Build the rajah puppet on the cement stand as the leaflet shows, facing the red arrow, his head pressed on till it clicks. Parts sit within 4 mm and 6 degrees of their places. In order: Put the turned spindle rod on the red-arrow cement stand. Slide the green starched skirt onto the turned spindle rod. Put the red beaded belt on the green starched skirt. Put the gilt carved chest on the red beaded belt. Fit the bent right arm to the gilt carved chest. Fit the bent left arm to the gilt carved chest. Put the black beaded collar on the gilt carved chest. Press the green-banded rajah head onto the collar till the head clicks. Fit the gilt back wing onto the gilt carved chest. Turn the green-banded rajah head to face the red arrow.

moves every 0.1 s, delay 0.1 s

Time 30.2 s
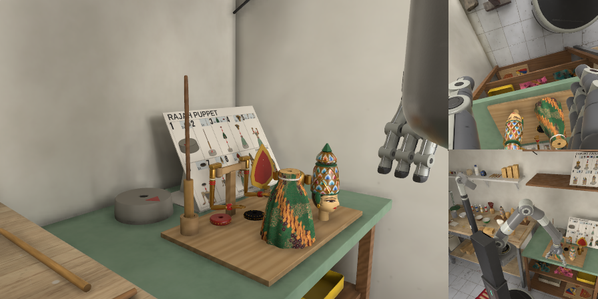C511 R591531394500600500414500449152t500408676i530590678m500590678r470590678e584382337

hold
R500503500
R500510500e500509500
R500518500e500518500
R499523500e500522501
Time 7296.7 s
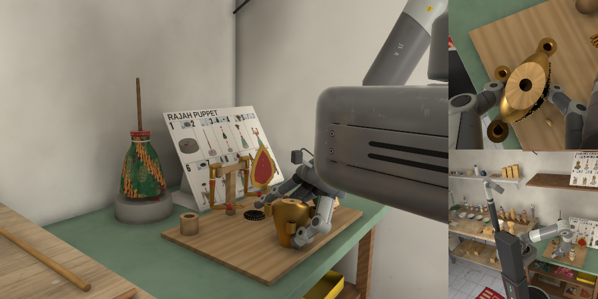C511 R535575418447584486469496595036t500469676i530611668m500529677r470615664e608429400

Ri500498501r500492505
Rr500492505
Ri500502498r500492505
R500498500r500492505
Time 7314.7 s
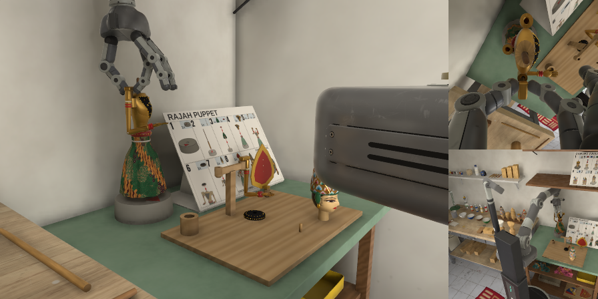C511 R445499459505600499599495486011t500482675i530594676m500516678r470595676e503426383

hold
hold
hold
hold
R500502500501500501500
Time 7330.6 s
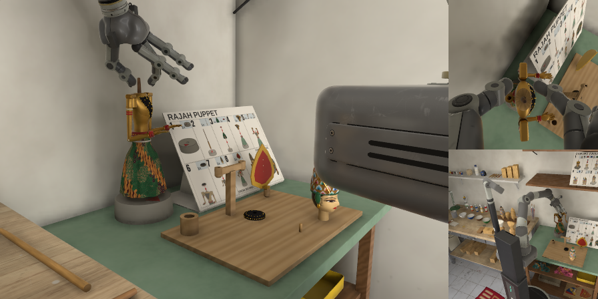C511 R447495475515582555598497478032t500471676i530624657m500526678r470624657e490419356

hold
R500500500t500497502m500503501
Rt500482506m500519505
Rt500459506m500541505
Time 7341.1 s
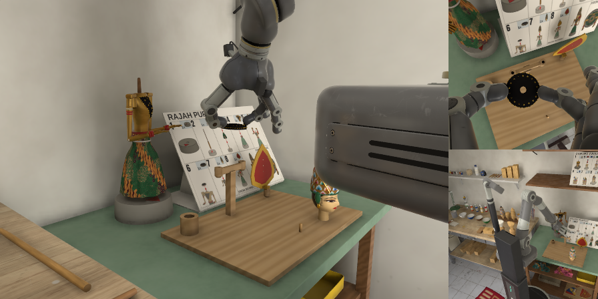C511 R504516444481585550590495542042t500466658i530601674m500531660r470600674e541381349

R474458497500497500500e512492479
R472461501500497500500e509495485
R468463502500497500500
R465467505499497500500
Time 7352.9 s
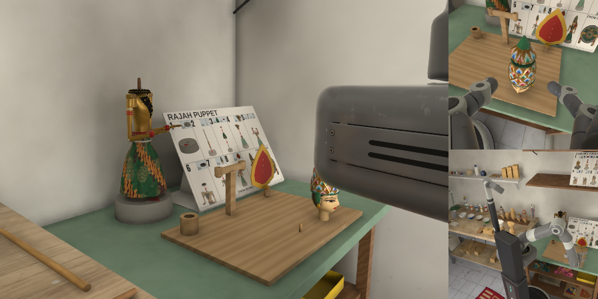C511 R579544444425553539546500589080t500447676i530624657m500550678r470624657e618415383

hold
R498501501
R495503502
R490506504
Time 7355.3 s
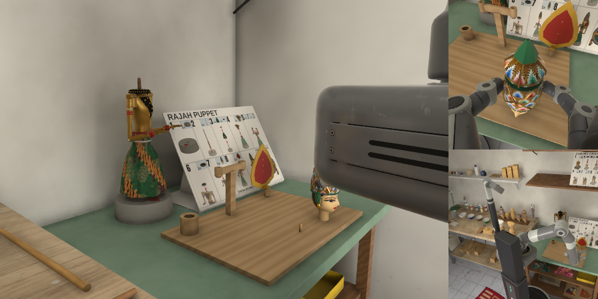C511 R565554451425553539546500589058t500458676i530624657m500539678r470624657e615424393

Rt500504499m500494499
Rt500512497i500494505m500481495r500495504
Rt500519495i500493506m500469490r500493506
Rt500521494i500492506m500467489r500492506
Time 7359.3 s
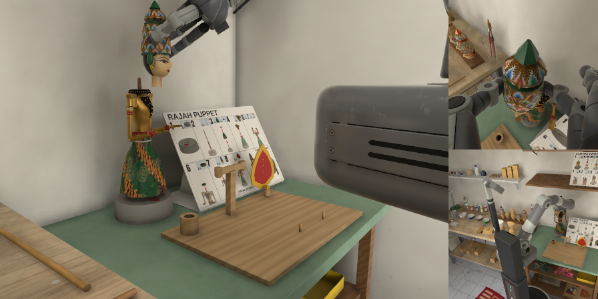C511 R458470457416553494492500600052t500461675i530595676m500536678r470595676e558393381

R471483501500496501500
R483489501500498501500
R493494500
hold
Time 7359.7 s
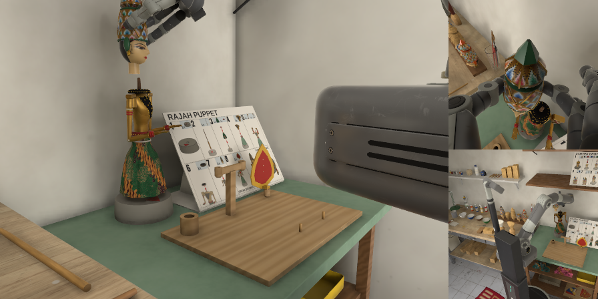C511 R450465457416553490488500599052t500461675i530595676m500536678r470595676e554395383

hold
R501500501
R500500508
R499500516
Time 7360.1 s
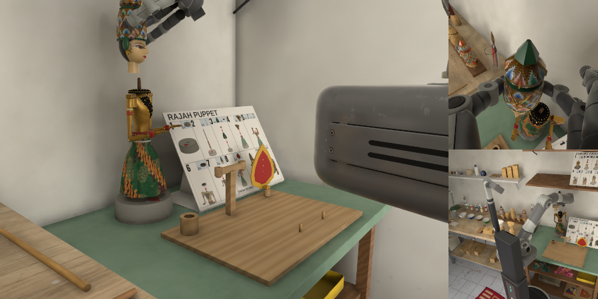C511 R449464458416553490488500599052t500461675i530595676m500536678r470595676e554396384

R499501524
R498501528
R499502526
R499504519
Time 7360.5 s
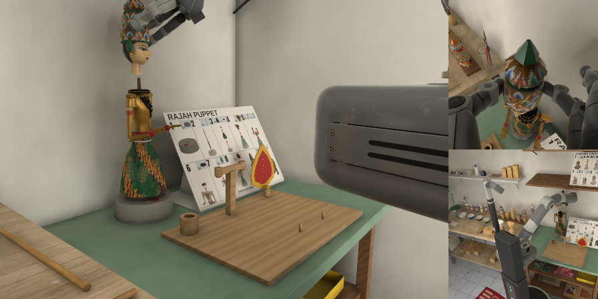C511 R449465470416553490488500599052t500461675i530595676m500536678r470595676e552404392

R499505509
R500505502
R500505499
R501505499
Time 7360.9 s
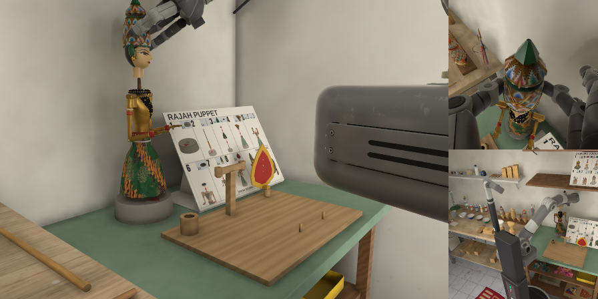C511 R449467472416553490488500599052t500461675i530595676m500536678r470595676e551406394

hold
hold
hold
R499503500500500499500
R499501500
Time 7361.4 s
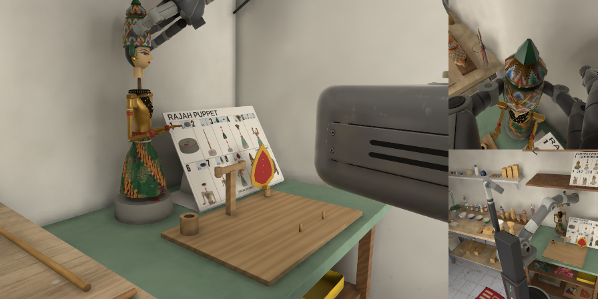C511 R449467472415552490488500599052t500461675i530595676m500536678r470595676e551406394

R499499496500500499500
R500497490
R501497482
R502497478
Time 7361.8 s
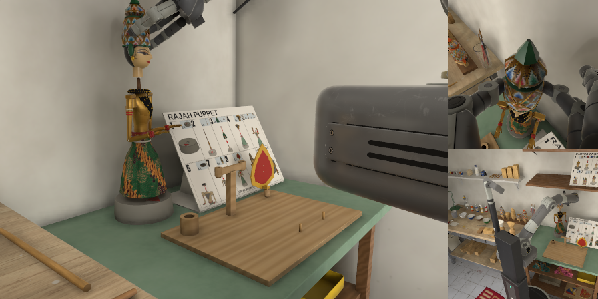C511 R449467470416553490488500599052t500461675i530595676m500536678r470595676e551404392

R502498477500500499500
R502499479
R502500484
R502500489
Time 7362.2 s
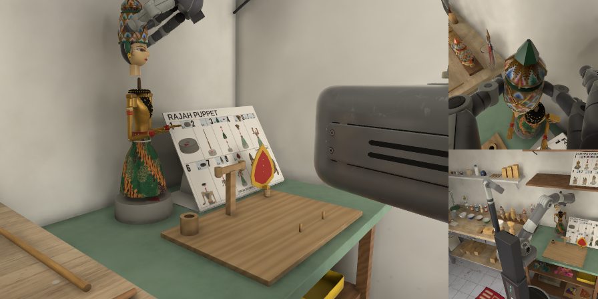C511 R449466460416554490489500599052t500461675i530595676m500536678r470595676e553397385

hold
hold
hold
hold
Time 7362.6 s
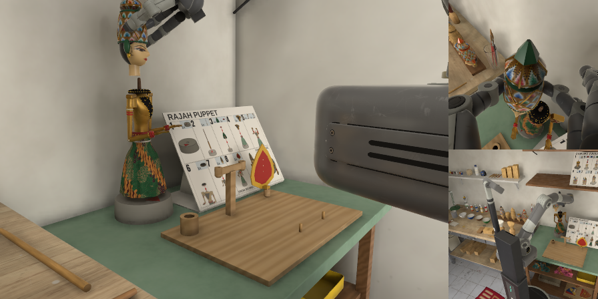C511 R450466457416554490488500599052t500461675i530595676m500536678r470595676e554396383

R499499506
R499498515
R498498524500500501500
R499498528
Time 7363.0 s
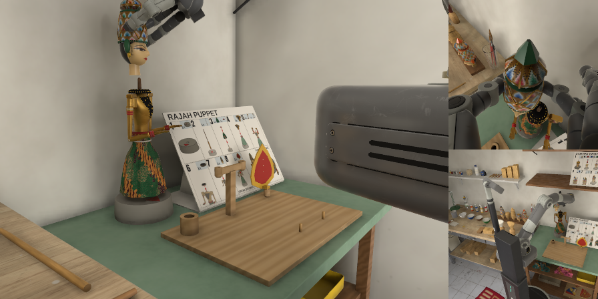C511 R449466460417554490488500599052t500461675i530595676m500536678r470595676e553397386

R499500523500500501500
R499502514
R499504506
R500505502
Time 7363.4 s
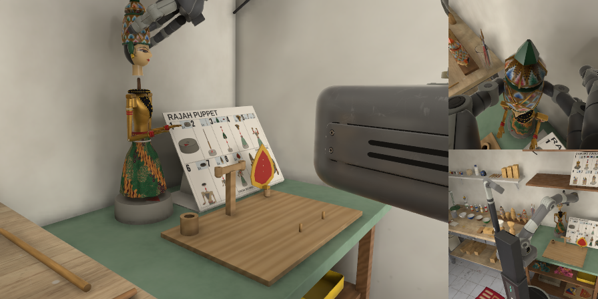C511 R449466470416553489488500599052t500461675i530595676m500536678r470595676e551404393

R500505500
R500504500
hold
R500504500
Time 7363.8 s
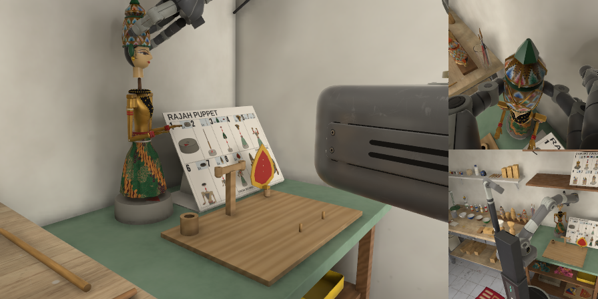C511 R449467471416553490488499599052t500461675i530595676m500536678r470595676e551405393

hold
hold
R500502500
R500501500
R501499496
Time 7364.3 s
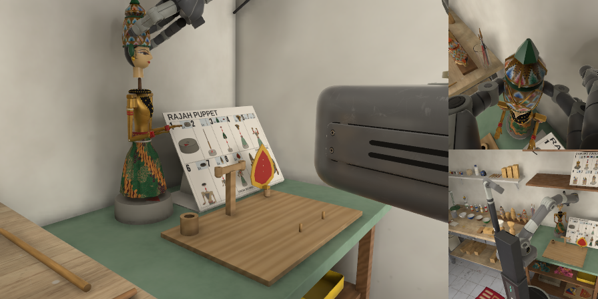C511 R449467471416553490488499599052t500461675i530595676m500536678r470595676e551405393

R501497491499500499500
R501496485
R502497480
R502499478
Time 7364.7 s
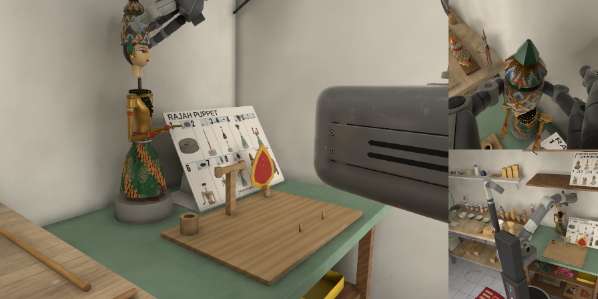C511 R449466464416553490488500599052t500461675i530595676m500536678r470595676e553400389

R502499480
R501500485
R501500490500500500500
R500500495
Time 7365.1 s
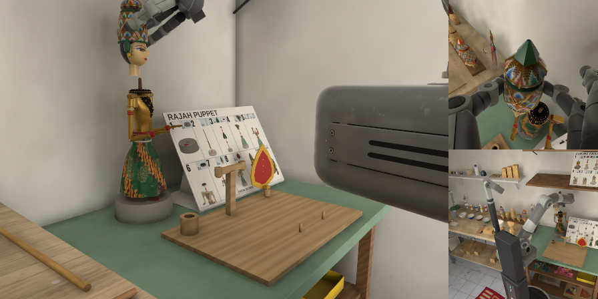C511 R450466458416553490488500599052t500461675i530595676m500536678r470595676e554396384

hold
R500499500
hold
R500499501
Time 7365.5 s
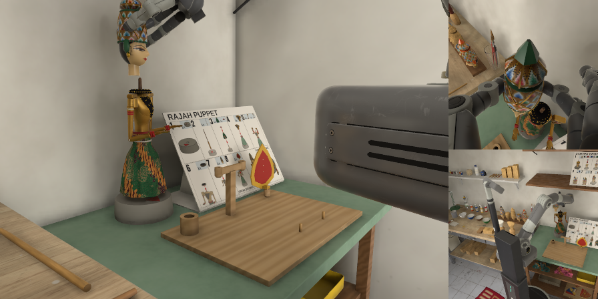C511 R450466457416553490488500599052t500461675i530595676m500536678r470595676e554396383

R500499507
R500499515
R499499524
R499498528
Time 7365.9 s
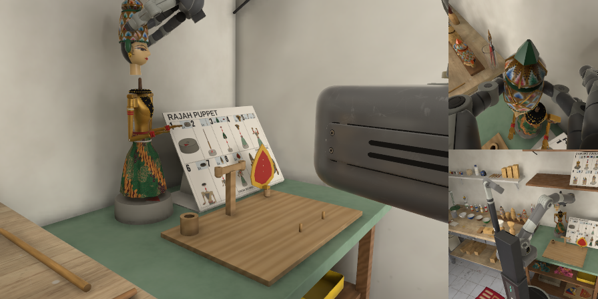C511 R449465463416554490488500599052t500461675i530595676m500536678r470595676e553399388

R500499525
R500502517
R500504508
R499505502
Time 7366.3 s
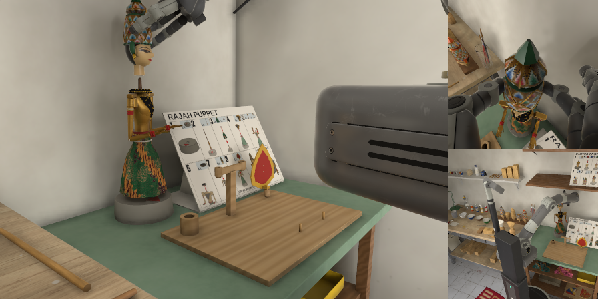C511 R449466471416554489488501599052t500461675i530595676m500536678r470595676e551405393

R500505500
R500504500
R500502500
hold
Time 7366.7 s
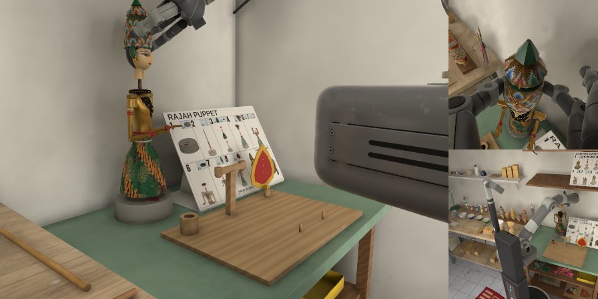C511 R449468472416553490488500599052t500461675i530595676m500536678r470595676e551405394

hold
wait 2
R500501500
R500503500
R500504500
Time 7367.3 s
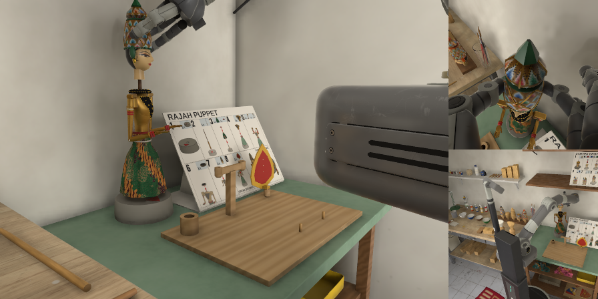C511 R449469472416554490488500599052t500461675i530595676m500536678r470595676e551405394

R500504500
R499504500
R499505500
R499507501
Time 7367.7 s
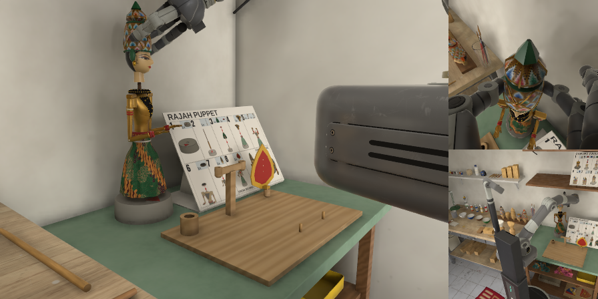C511 R449470472416553490488500599052t500461675i530595676m500536678r470595676e551406394

R499508501500500500500
R499506500
R500506500
R499507501500500500500
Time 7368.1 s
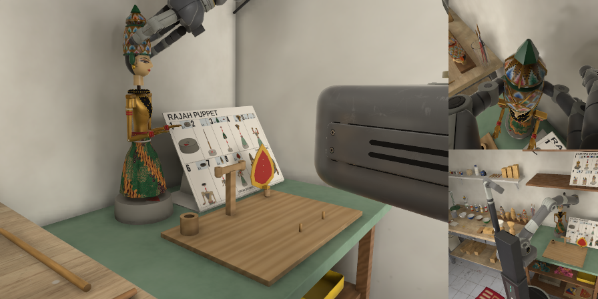C511 R449472472416553490488500599052t500461675i530595676m500536678r470595676e551407395

R499509501
hold
hold
hold
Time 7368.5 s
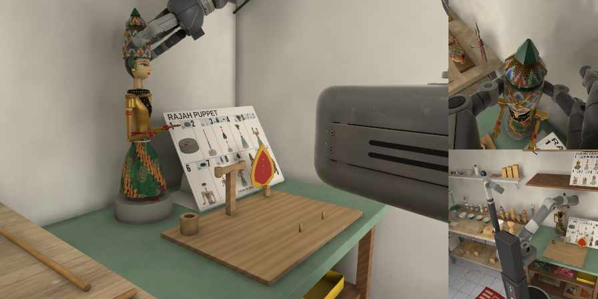C511 R448474472416553490488500599052t500461675i530595676m500536678r470595676e551407396

hold
R500502501
hold
hold
R499502500
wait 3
R500500500
hold
hold
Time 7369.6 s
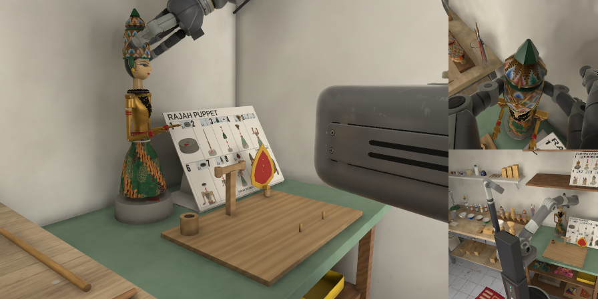C511 R448474472416553490488500599054t500460676i530595676m500537678r470595676e551407396

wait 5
Rt500515497m500476493
Rt500504500m500493499
Rt500499500m500501500
R500500500t500498500m500502500
Rt500497500m500503500
Rt500496500i500502499m500504500r500502499
Rt500488500i500515492m500512500r500516492
Rt500490500i500520488r500520488
Ri500520487m500507500r500520486
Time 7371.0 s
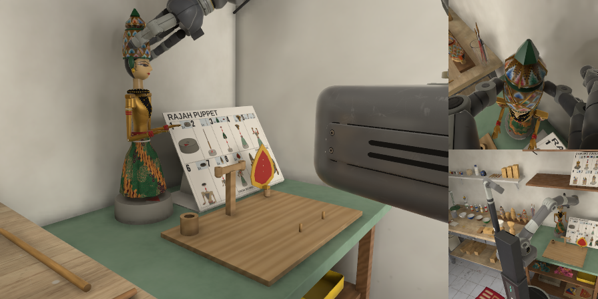C511 R448474472416553490488500599065t500455676i530599675m500543678r470599675e551407396

Ri500515489r500511491
R501499500i500511492r500510492
R505498501i500507494
R510496502
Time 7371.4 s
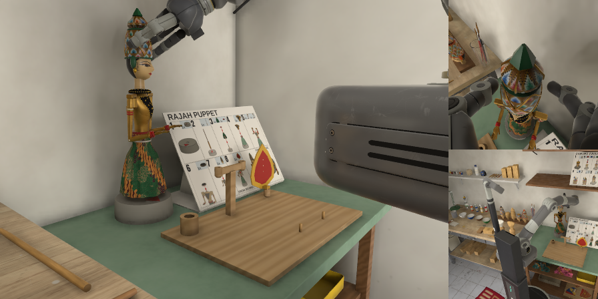C511 R448474472416553490488500599079t500448676i530621660m500550678r470614666e551407396

R515492502
R518489502r500505496
R516490502r500505496
R510494501i500501500r500505496
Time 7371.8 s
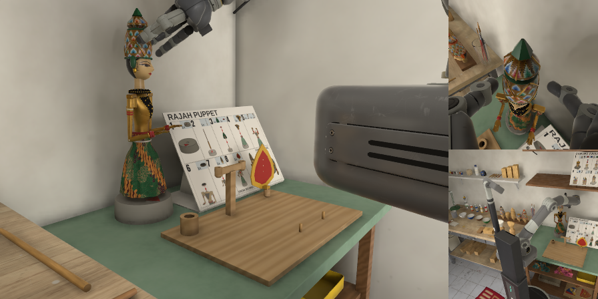C511 R454471473416553490488500599079t500448676i530624657m500550678r470619662e554405394

R504498501r500504496
hold
Rr500503497
Rr500505496
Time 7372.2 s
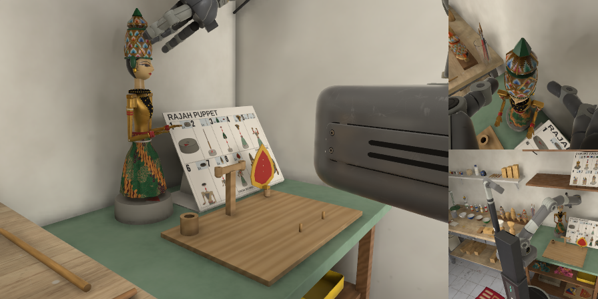C511 R457469473416553490488500599079t500448676i530625657m500550678r470622660e555405394

R502500498500501499500t500505500m500495500r500504497
R506500493498503497500t500512500m500488500
R513501487494506493500t500512500m500488500
R522503479490511488500t500512500m500488500
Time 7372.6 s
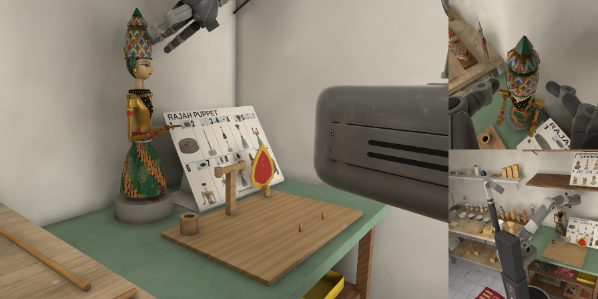C511 R459469471417556491492503600066t500454676i530625657m500543678r470624657e555401390

R531506474486516484500t500512500m500488500
R538508474485519482500t500512500m500488500
R541512479486521481500t500512500m500488500
R543517485487522482500t500502499m500496499r500501499
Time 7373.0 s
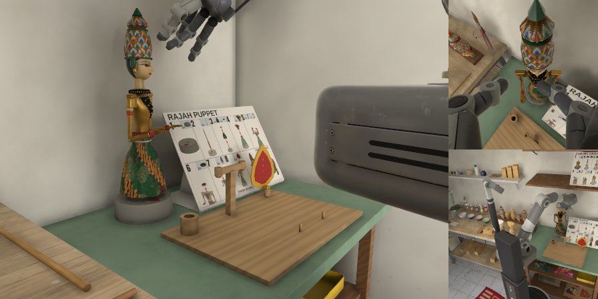C511 R473473460431572498521523595039t500467676i530625657m500529678r470623658e554389373

R545521489488523482500t500509498i500497503m500486496r500498501
R545524495489524482500t500502500i500499500m500499500r500501499
R543526499491524483500t500508498i500498501m500489497r500500499
R541528503493524485500t500501501i500502498m500503502r500505495
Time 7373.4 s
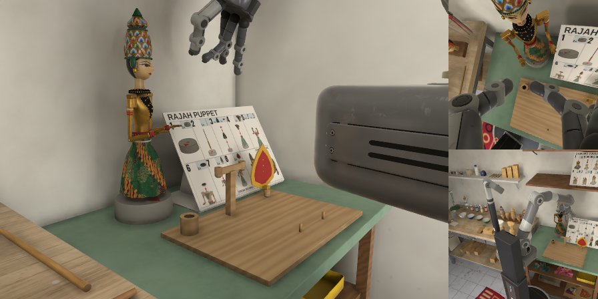C511 R494483456452587505559528575023t500473675i530622659m500520677r470620661e553385365

R539529506495525486500t500504499i500501500m500494498r500503497
R537531509496525486500t500510497i500496504m500486495r500501499
R534533512497526486500t500500501i500501500m500504501r500505496
R531535515500527486500r500508493
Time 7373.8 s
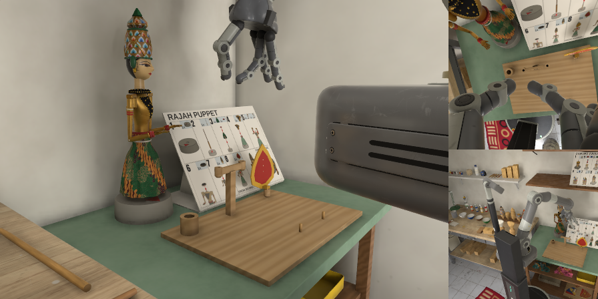C511 R511496459473596512588519544008t500480673i530622659m500511674r470618663e549386366

R527537517502528486500m500512504r500508493
R522538519503528487500r500504496
R517540521505528488500
R510541522507529488500
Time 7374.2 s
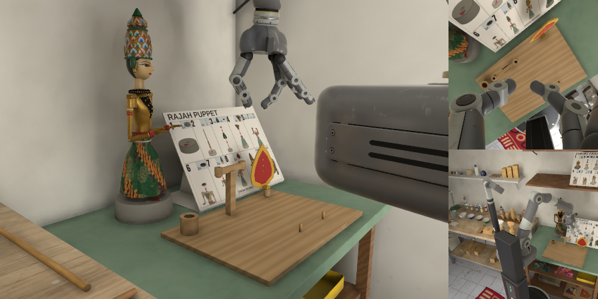C511 R522510465495598518600503509022t500476676i530624658m500522678r470625657e540390371

R502540522509529488500
R493539522511527489500
R487538522512526490500e441549507
R481535520513524491500e444554504
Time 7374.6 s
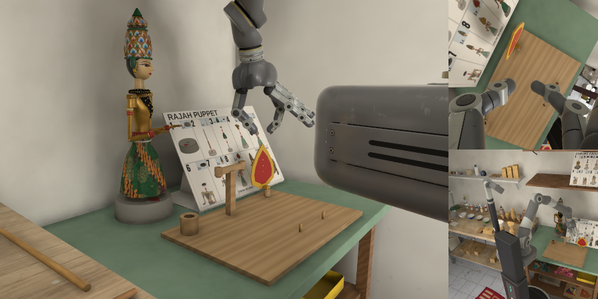C511 R524530476524594526591488460023t500476676i530624658m500522678r470625656e512411379

R476532517513521492500
R477525513511516494500
R482518509508510496500
R491510505505505498500
